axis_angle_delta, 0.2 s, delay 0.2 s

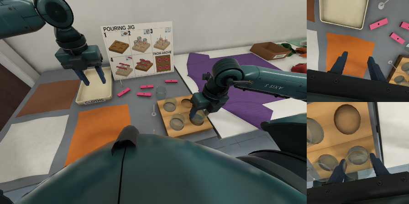R 291 -254 72, -1 0 -100, 0 -100 0, 59. L 453 144 187, 0 0 -100, 0 -100 0, 51. Base. Head -12 52. Camera 103 -15 447, 61 -12 -78, -20 -98 0

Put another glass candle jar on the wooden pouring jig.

right position: -0.4 0.0 -0.4; gripper: 5.4
base: 0.0 0.0 0.0
head: 0.1 0.0
